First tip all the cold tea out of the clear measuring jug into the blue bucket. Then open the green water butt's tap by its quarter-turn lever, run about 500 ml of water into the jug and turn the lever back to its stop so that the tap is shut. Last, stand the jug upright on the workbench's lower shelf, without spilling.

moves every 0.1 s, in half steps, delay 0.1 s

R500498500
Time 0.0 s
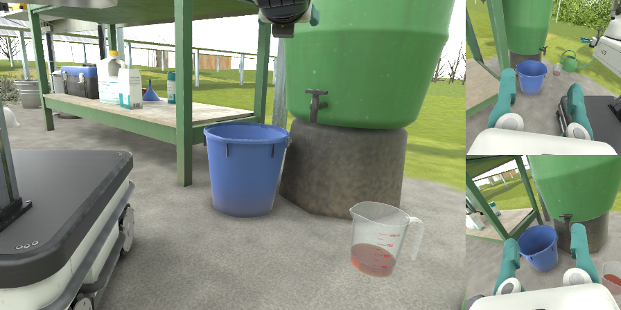C516 R524478389523507597597501477072e500402369 L362459469600507498497514401072e302398416

R500502500 L500502500
R500508500e500510500 L500508500e500510500
R499518498e500520500 L499518498e500520500
R499530498e500530500 L499530498e500532500
R500538500e500540500 L500540500e500540500
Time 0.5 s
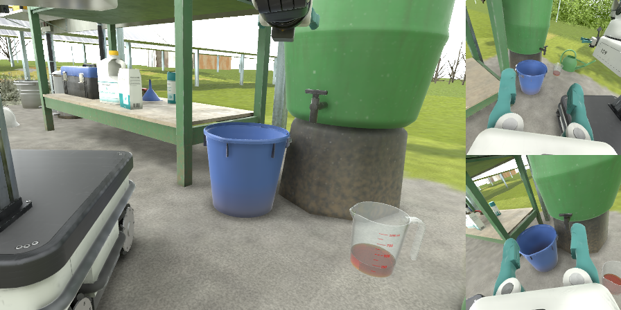C516 R524480389523507597597501477072e500404369 L363461469600507498497514401072e302400416

R500548500e502548499 L500548500e500548503
R500552500e503552497 L500552500e500550503
R499548498e502550499 L499548498e498548501
R500546500e500548500 L500548500e500548500
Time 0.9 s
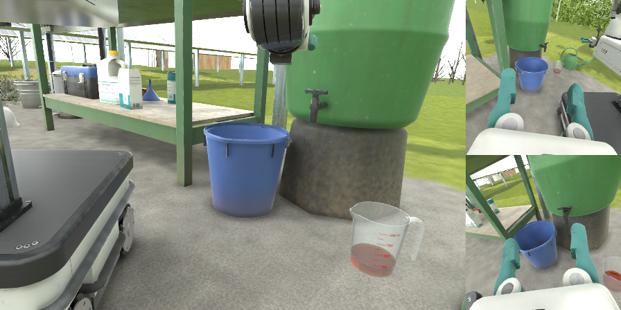C516 R524489389523507597597501477072e501414369 L363470469600507498497514401072e302409416

R500544500e500546500 L498546501e500546500
R498544501e500546500 L498546501e501546502
R499546498e500546500 L499546498e500546500
R499548498e500548500 L499546498e500546500
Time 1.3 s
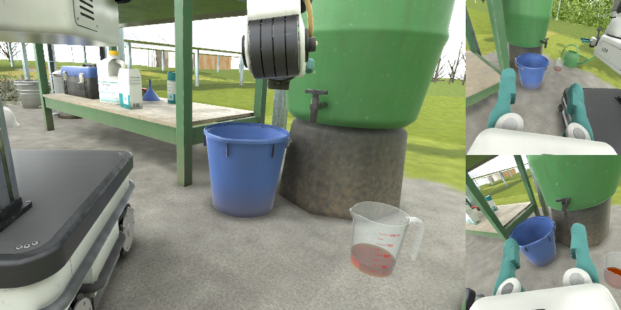C516 R524499389523507597597501477072e501423369 L362479469600507498497514401072e302418417

R500544500e500546500 L500544500e499544498
R500540500e498542501 L500540500e500542500
R500542500e500544500 L500544500e500544500
R500542500e500544500 L500542500e500544500
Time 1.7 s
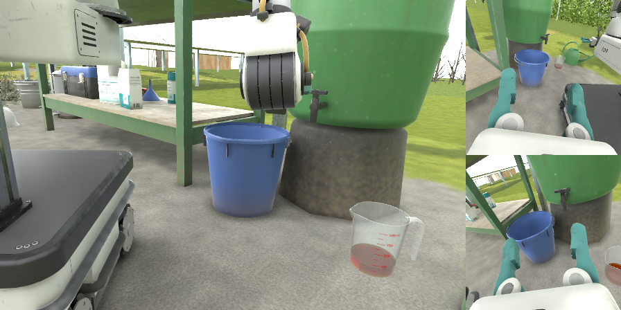C516 R524508389523507597597501477072e501432369 L363488469600507498497514401072e302427417

R500540500e500542500 L500542500e500544500
R500542500e500542500 L497542500e500544500
R499540498e500542500 L499540498e500542500
R498542501e500542500 L500542500e500542500
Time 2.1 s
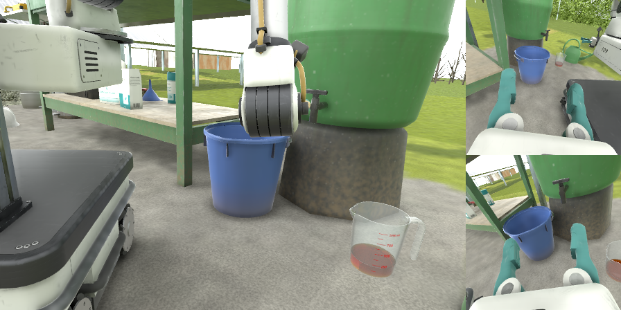C516 R524516389523507597597501477072e501441369 L362497469600507498497514401072e301436417

R500540500e500542500 L500542500e500542500
R500540500e500542500 L500542500e500542500
R499542498e500544500 L500542500e500542500
R500542500e500542500 L500540500e500542500
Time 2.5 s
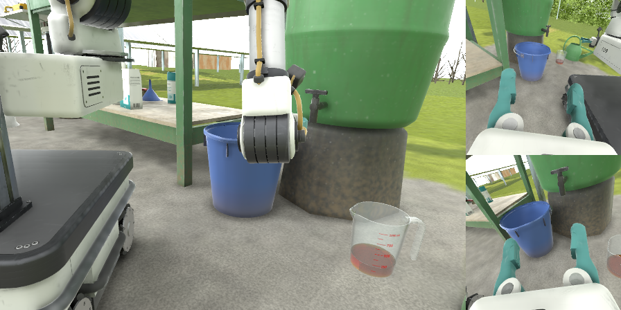C516 R524525389523507597597501477072e501449369 L363506469600507498497514401072e301444417

R500540500e500542500 L500540500e500542500
R500538500e498540501 L499540498e500540500
R500536500e498538501 L499538498e502540499
R500530500e496532501 L500530500e502536496
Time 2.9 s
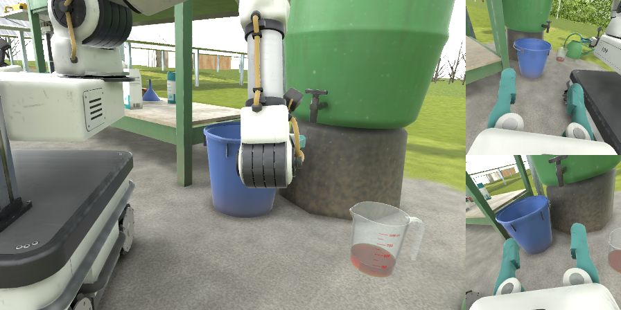C516 R524533389523507597597501477072e501457369 L363514469600507498497514401072e301453417

R500520500e496524501 L500520500e502526496
R499510498 L500510500
hold
hold
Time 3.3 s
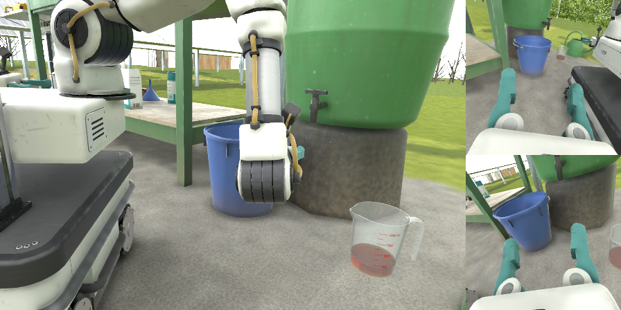C516 R524538389523507597597501477072e500462369 L363518469600508498497514401072e302458416

hold
hold
R521508500494506505460
R545516500485512513460
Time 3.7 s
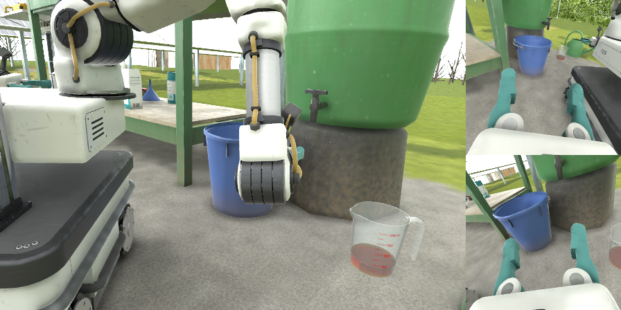C516 R524538389523507597597501476072e500462369 L363518469600507498497514401072e302458416

R577528499476518521460
R598536499470526526500
R618544498464534532461
R625546497462538536500
